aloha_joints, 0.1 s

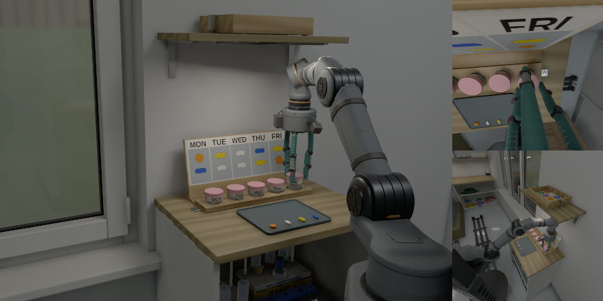R joints 73 -11 39 57 -31 101 -86, 319 -541 858, 0 0 -100, -11 -99 0, 49. Torso joints 565. Base. Camera 183 742 1253, 26 -93 -25, -96 -27 2
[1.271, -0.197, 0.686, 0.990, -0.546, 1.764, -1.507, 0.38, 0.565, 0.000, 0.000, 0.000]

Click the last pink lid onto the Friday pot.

[1.272, -0.199, 0.686, 1.003, -0.537, 1.745, -1.499, 0.32, 0.565, 0.000, 0.000, 0.000]
